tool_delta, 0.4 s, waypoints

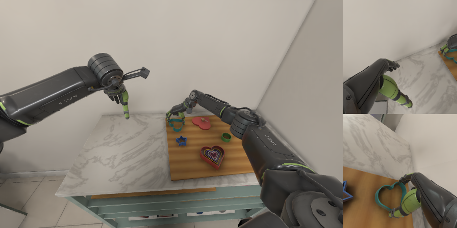R 31 542 591, -1 100 0, -95 -1 30, 88, tips 15 -4 125, 24 99 125, 6 100 125, -10 40 63, -21 39 57. L -193 311 423, 0 100 0, 37 0 -93, 96, tips 15 12 123, 21 -106 124, 4 -106 125, -13 -107 122, -28 -104 102. Base. Camera 583, 0 63 78, 100 0 0

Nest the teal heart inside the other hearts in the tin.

R500500477500501499485t500513501i500494501m500494501r500500495l500501496 L500500500500500500500 B500500500
